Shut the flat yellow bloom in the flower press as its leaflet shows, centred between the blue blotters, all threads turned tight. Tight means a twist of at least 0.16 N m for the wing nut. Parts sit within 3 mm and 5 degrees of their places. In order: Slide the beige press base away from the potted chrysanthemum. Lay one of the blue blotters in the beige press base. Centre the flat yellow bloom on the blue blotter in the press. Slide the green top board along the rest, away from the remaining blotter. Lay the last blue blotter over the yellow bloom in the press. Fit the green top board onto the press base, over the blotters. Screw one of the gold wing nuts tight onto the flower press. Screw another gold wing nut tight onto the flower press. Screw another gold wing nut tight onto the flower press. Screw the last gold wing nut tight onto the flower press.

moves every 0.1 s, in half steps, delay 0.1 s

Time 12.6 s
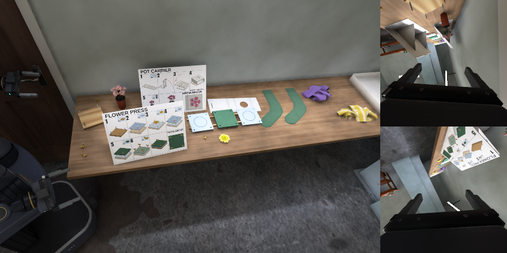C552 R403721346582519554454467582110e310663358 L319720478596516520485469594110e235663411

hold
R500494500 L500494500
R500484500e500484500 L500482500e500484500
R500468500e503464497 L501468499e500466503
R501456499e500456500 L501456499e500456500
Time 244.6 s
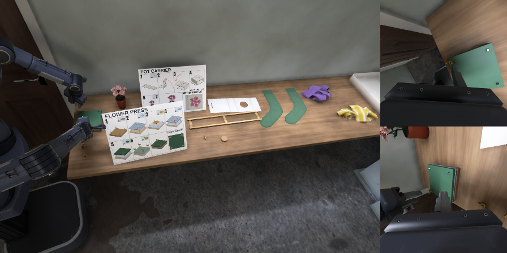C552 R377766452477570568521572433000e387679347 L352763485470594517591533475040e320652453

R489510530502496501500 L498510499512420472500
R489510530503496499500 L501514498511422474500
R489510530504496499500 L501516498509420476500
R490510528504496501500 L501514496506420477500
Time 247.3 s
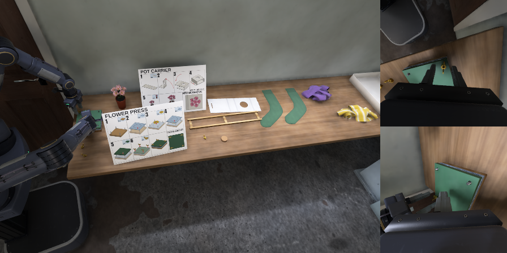C552 R372773470470565569525576440000e388694363 L353777484500600500519500598040e322653453

hold
L499500497
L499498497501500498460
hold
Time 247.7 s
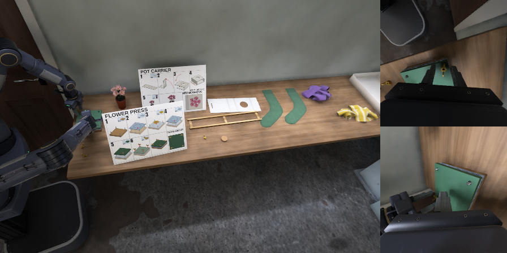C552 R372773470470565569525576440000e388694363 L353779484500600500519500598040e323654454

hold
hold
hold
hold
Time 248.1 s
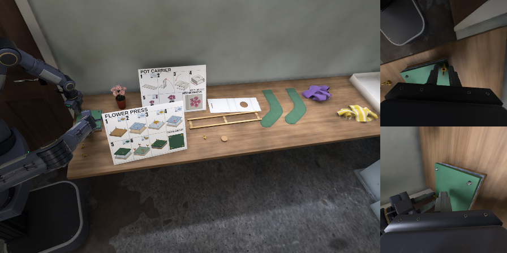C552 R372773470470565569525576440000e388694363 L353779484500600500519500598017e323654454

hold
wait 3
R499506497 L499498497500546500500e488502521
R499514497499500497500 L499498497500590500500
R499520497 L499498497500606500500
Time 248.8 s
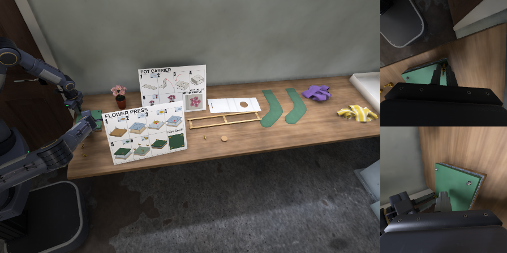C552 R372774470470565569525576440000e388695363 L353779484500600500532500595013e322654455

R499520497 L499498497500606500500
R501518498 L499498497500608500500
R501510498 L499500497500608500500
R499506497 L499500497500606500500
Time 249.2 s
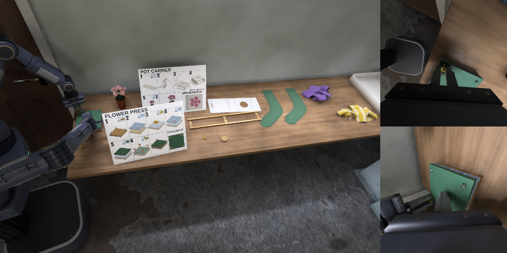C552 R372779470470566569526575439000e389697364 L353779484500600500591500542013e316654462

R498504499 L499500497500608500500
L499500497500608500500
L499498497498608499500
L499498497498606499500
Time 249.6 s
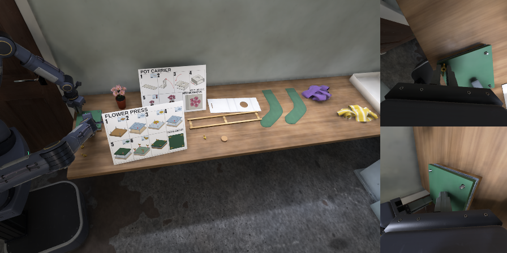C552 R372779470470566569526575440000e389698364 L353779484500600500593500463013e312655468

L499500497500608500500e475512534
L499500497501606498500
L499500497498606499500
L499500497500606500500
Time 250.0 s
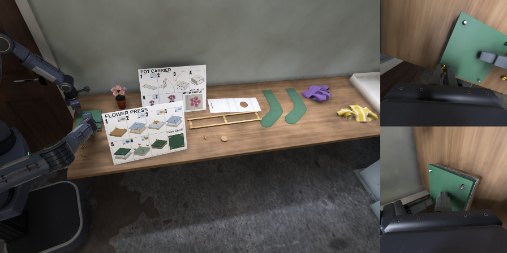C552 R372779470470566569526575440000e389698364 L353779484500600500537500407013e307657475

L499498497500606500500
L498500499498606499500
L498500499498608499500
L498498499500606500500
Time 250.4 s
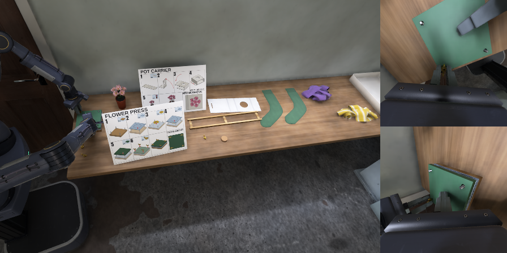C552 R372779470470566569526575440000e389698364 L353779484500600500458500409013e302660480

L498498499500608500500
L498498499500606500500
L498500499501606498500
L498500499501608498500
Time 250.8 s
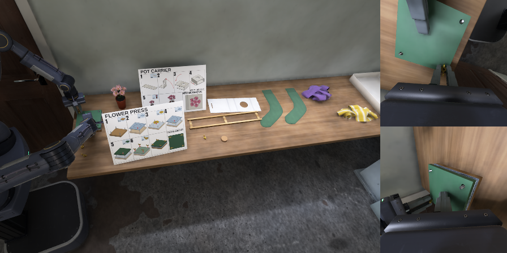C552 R372779470470566569526575440000e389698364 L353779484500600500405500467013e299663485

L498500499500606500500
L498500499500608500500
L499498497501608498500e483524524
L499498497501608498500
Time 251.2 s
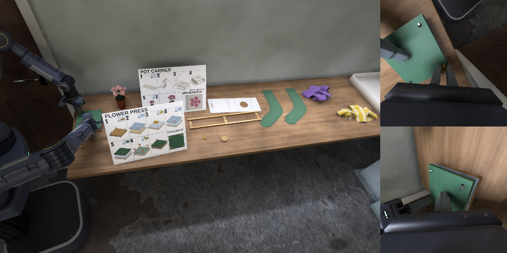C552 R372779470470566569526575440000e389698364 L353779484500600499411500546013e296667489

L499500497500606500500
L499500497500608500500
L499500497500602500530
L499498497500562500500
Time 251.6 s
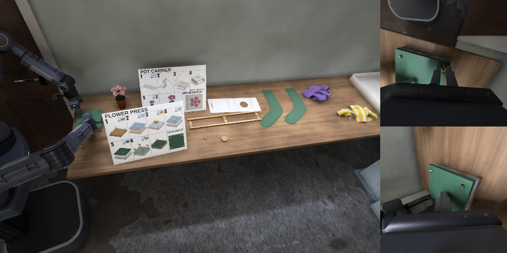C552 R372779470470566569526575440000e389698364 L353779484500600500473500596013e292671493

hold
hold
hold
hold
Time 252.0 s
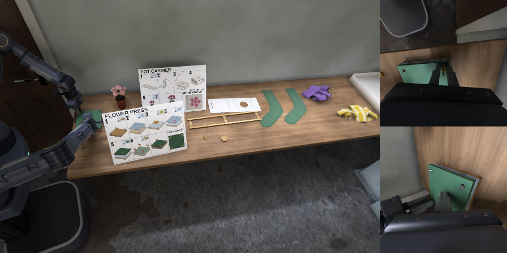C552 R372779470470566569526575440000e389698364 L353779484500600500501500600024e292672494

hold
hold
L501500498500492500500
L501500498500454500500
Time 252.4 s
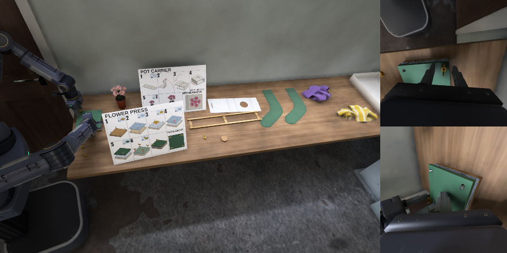C552 R372779471470566569526575440000e389698364 L353779484500600500500500600043e292672494

L499498497500412500500
L498496499500394500500
L498498499500388500500e511486487
L501498498500390500500
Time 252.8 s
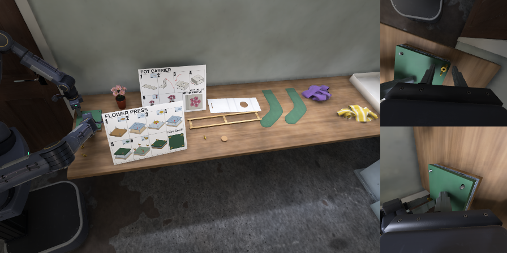C552 R372779471470566569526575440000e389698364 L353779484500600499448500586043e294669492

L499498497500390500500
L499498497502388501500
L499498497502388501500
L499498497500392500500
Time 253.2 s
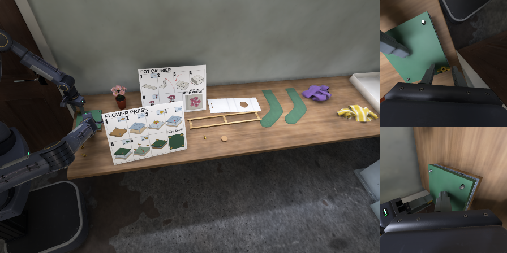C552 R372779471470566569526575440000e389698364 L353779484500600500402500518043e297666488

L499498497500390500500
L499498497500390500500
L499498497500392500500
L498498499500390500500
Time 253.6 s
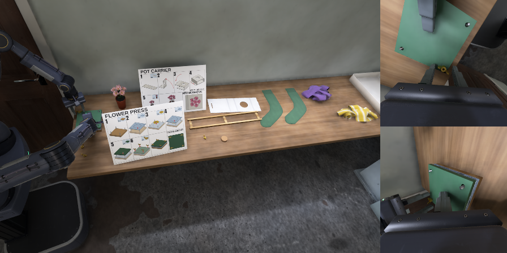C552 R372779471470566569526575440000e389698364 L353779484500600500421500439043e301662483

L501498498500388500500e517492483
L499498497499392502500
L498498499500390500500
L501498498500392500500
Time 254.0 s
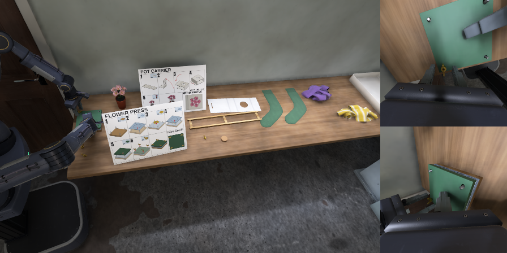C552 R372779471470566569526575440000e389698364 L353779484500600499493499400043e304659478

L499498497500392500500
L499500497500388500500
L499498497500388500500
L499498497500390500500
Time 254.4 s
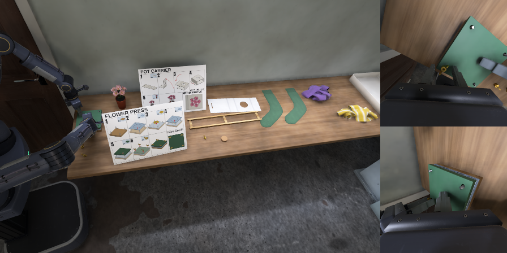C552 R372779471470566569526575440000e389698364 L353779484500600500569500427043e309656473

L499498497499392502500
L499500497499390502500
L498500499500388500500
L498498499500392500500
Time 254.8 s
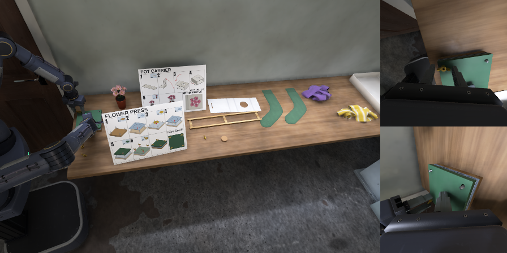C552 R372779471470566569526575440000e389698364 L353779484500600499600500503043e314655466

L499498497500390500500
L499498497502390501500e523500472
L499498497502390501500
L498498499500390500500
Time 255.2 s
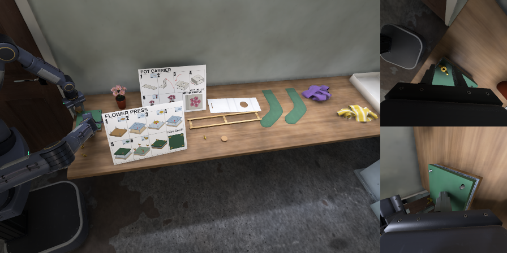C552 R372779471470566569526575440000e389698364 L353779484500600500565500576043e319654459

L498498499500398500500
L501498498500438500500
hold
L498500499500498500500
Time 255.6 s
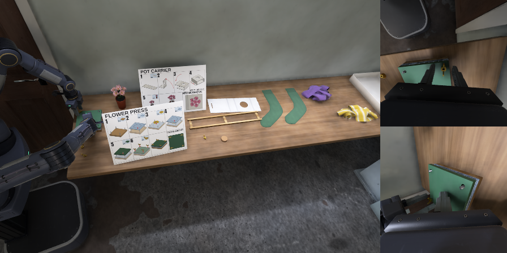C552 R372779471470566569526575440000e389698364 L353779484500600500502500600043e323654453

L498498499500500500460
L499498497500500500460
L499498497500500500460
hold
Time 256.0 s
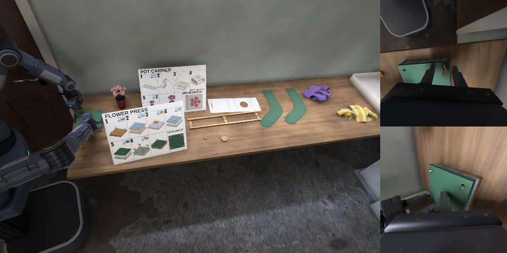C552 R372779471470566569526575440000e389698364 L353779484500600499500501600043e324654453

L498498499500502500471
hold
hold
hold
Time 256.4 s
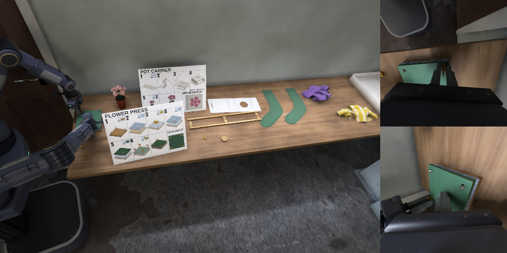C552 R372779471470566569526575440000e389698364 L353779484500600499501501600013e323654453

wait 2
L499498497501546498500
L499498497501592498500
L499498497500608500500
L499498497500608500500
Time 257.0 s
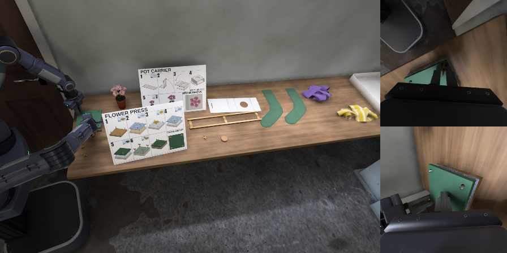C552 R372779471470566569526575440000e389698364 L353779484500600499544500590013e321654456

L499498497500608500500
L499498497501610498500
L499500497501608498500
L499500497500608500500
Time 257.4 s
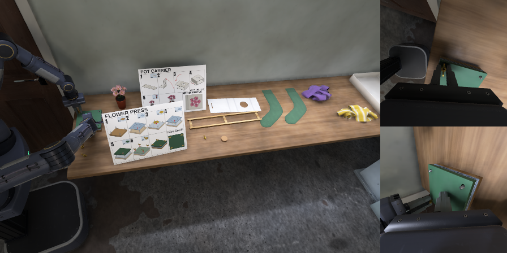C552 R372779471470566569526575440000e389698364 L353779484500600500596500528013e316654463

L499498497500612500500
L499498497500612500500e474510537
L499498497500612500500
L499500497498608499500
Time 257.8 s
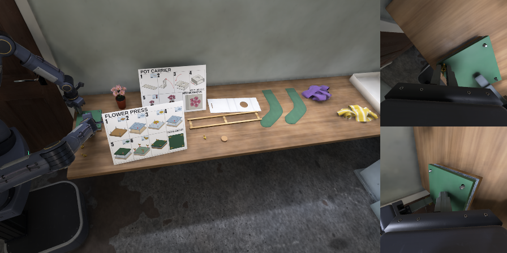C552 R372779471470566569526575440000e389698364 L353779484500600500585500447013e311656470

L499500497500610500500
L499500497500610500500
L499500497498610499500
L499498497500608500500
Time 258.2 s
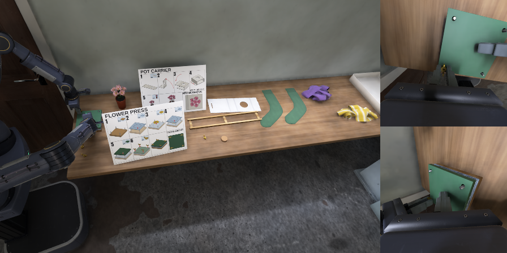C552 R372779471470566569526575440000e389698364 L353779484500600500518500402013e306658476

L499498497500610500500
L499500497498610499500
L499500497500610500500
L499500497501610498500
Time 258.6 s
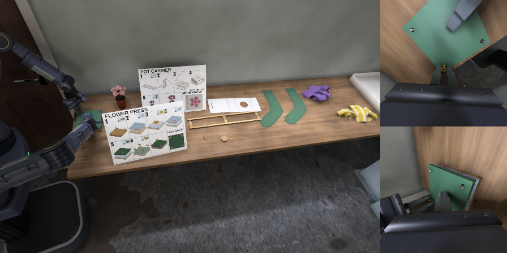C552 R372779471470566569526575440000e389698364 L353779484500600500439500421013e302661481

L498500499498610499500
L498498499500612500500
L498498499501608498500
L499500497500610500500e482524526
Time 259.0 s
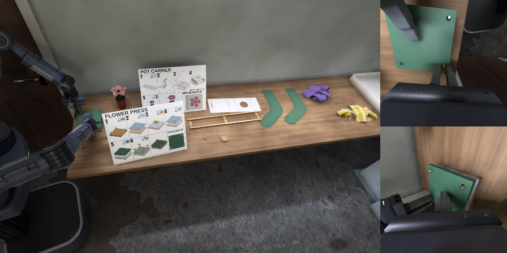C552 R372779471470566569526575440000e389698364 L353779484500600500400500493013e298664486

L499500497500610500500
L499500497501612498500
L499500497501610498500
L499498497500610500500
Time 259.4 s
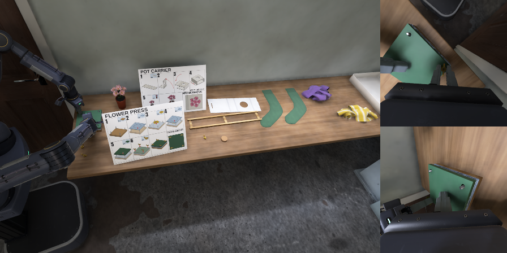C552 R372779471470566569526575440000e389698364 L353779484500600500428500569013e295668491

L499500497500610500500
L499500497498602499530
L499498497498566499500
hold
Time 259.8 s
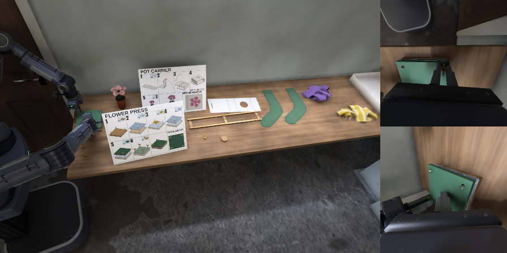C552 R372779471470566569526575440000e389698364 L353779484500600499496501600013e292672494

hold
L499498497500500500500
hold
hold
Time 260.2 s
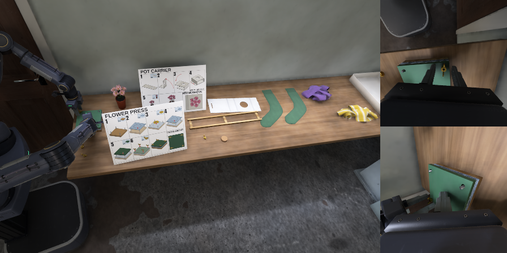C552 R372779471470566569526575440000e389698364 L353779484500600499500501600043e291673494

hold
L501498498500492500500
L501500498500454500500e505498498
L499498497500412500500
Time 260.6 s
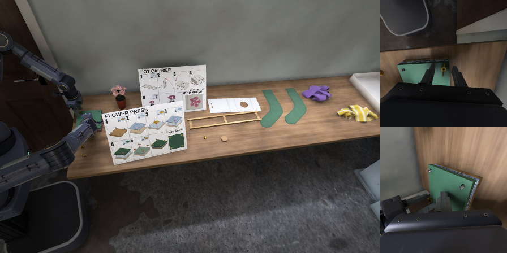C552 R372779471470566569526575440000e389698364 L353779484500600499494501600043e292673494

L498498499500392500500
L499498497500388500500
L499498497502388501500
L499498497502390501500e516486485
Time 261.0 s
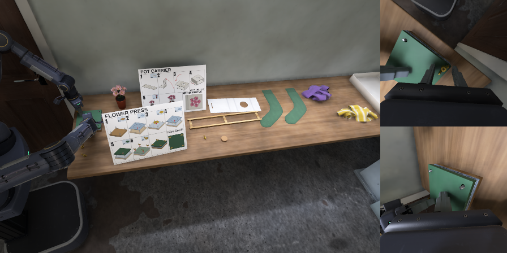C552 R372779471470566569526575440000e389698364 L353779484500600499424501565043e294669491

L501498498500390500500
L499498497500388500500
L499498497500390500500
L499498497500388500500
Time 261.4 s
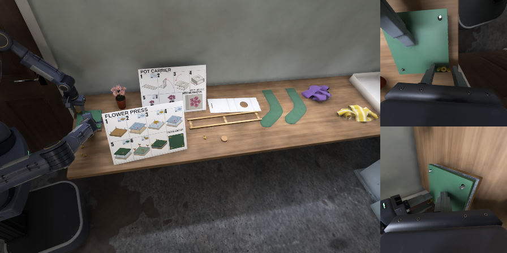C552 R372779471470566569526575440000e389698364 L353779484500600500401500487043e297665487

L498498499500388500500
L499498497499392502500
L499498497499392502500
L499498497500388500500
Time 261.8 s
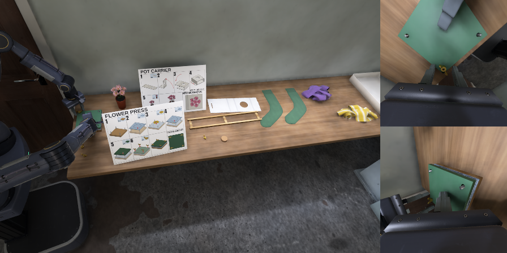C552 R372779471470566569526575440000e389698364 L353779484500600499443499418043e301661482

L501498498500390500500
L499498497500390500500
L499498497500390500500
L498498499500388500500e520492480
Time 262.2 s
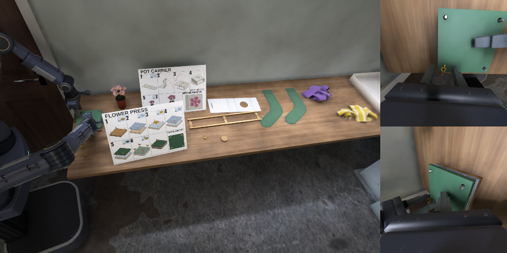C552 R372779471470566569526575440000e389698364 L353779484500600499523499403043e305658477

L498500499500390500500
L499500497499390502500
L499498497499390502500
L499498497500390500500
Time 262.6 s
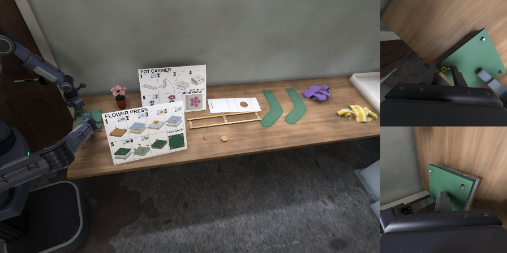C552 R372779471470566569526575440000e389698364 L353779484500600499588500453043e310656472

L499498497500390500500
L499498497500390500500
L500498500502392501500e522498474
L498498499502388501500
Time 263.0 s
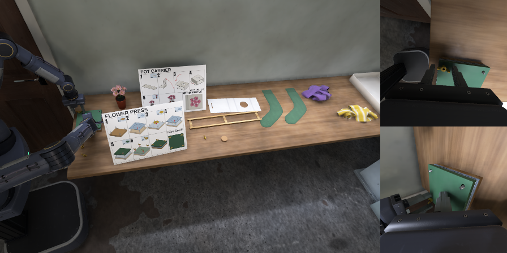C552 R372779471470566569526575440000e389698364 L353779484500600499594500533043e315654465

L499498497500388500500
L499498497500392500500
L499500497500392500500
L499500497500398500500
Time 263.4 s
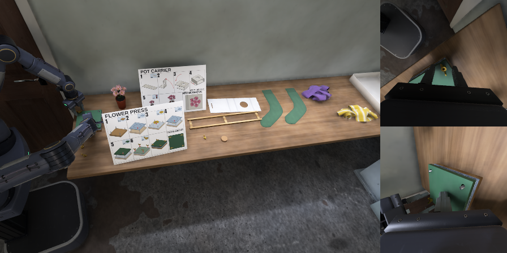C552 R372779471470566569526575440000e389698364 L353779484500600500538500593043e320654458

L500498500500438500500
L500498500500478500500
hold
L499498497500500500460
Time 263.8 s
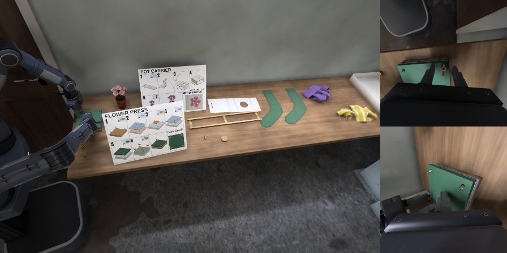C552 R372779471470566569526575440000e389698364 L353779484500600500500500600043e324654454

L499498497500500500460
L499498497500500500460
L498498499500502500464
hold
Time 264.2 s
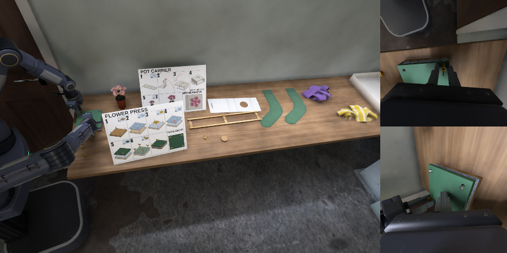C552 R372779471470566569526575440000e389698364 L353779484500600499500501600015e324654454

hold
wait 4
L499498497500542500500
L499500497500586500500
L499500497501604498500
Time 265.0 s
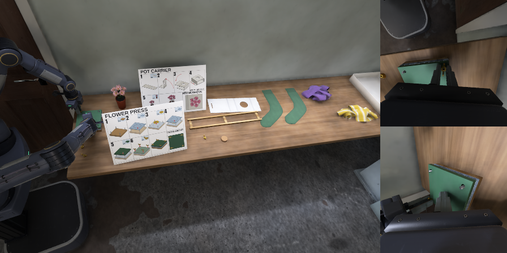C552 R372779471470566569526575440000e389698364 L353779484500600499513501599013e323654455

L498500499501604498500
L498500499500604500500
L498500499500604500500e475504536
L498500499501604498500
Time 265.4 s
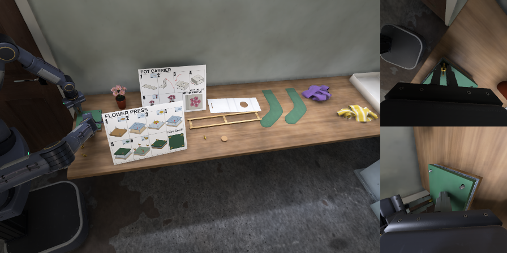C552 R372779471470566569526575440000e389698364 L353779484500600499579500561013e318654461

L498500499501602498500
L498500499500602500500
L498500499500602500500
L499500497501602498500
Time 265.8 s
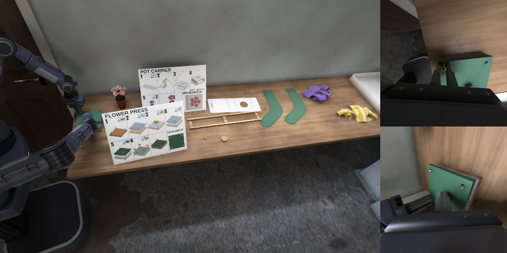C552 R372779471470566569526575440000e389698364 L353779484500600500599500487013e313655468

L499500497501604498500
L499500497500602500500
L499498497500602500500
L499500497500604500500
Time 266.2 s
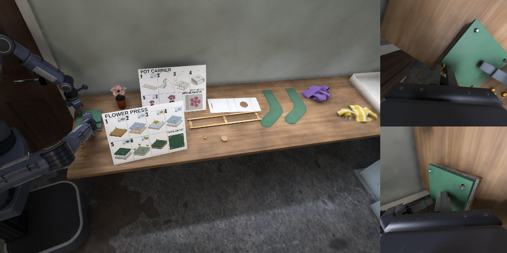C552 R372779471470566569526575440000e389698364 L353779484500600500561500421013e308657473

L499500497500604500500
L499500497500602500500
L499500497500604500500e478518531
L499500497500602500500
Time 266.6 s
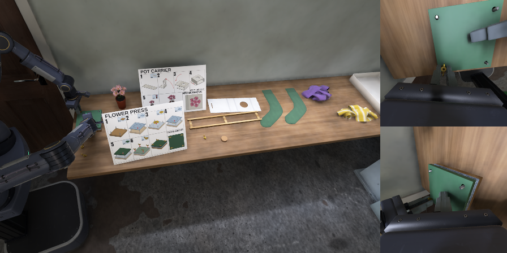C552 R372779471470566569526575440000e389698364 L353779484500600500487500401013e304659479

L499500497498602499500
L499500497500604500500
L499500497500604500500
L499500497500604500500
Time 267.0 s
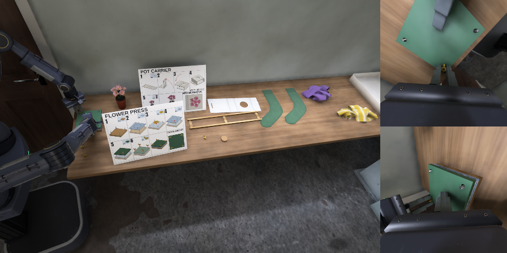C552 R372779471470566569526575440000e389698364 L353780484500600500421500439013e300663484

L499500497500602500500
L499500497500604500500
L499500497500604500500
L499500497498604499500
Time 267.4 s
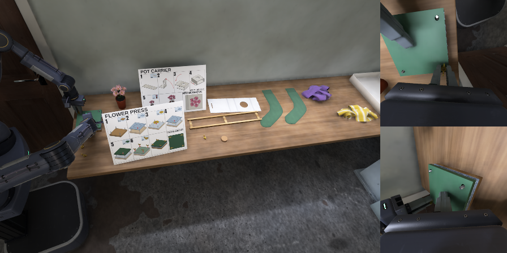C552 R372779471470566569526575440000e389698364 L353780484500600500401500513013e297666488

L499500497498606499500
L499500497500602500500e484522522
L499500497501602498500
L499500497501604498500
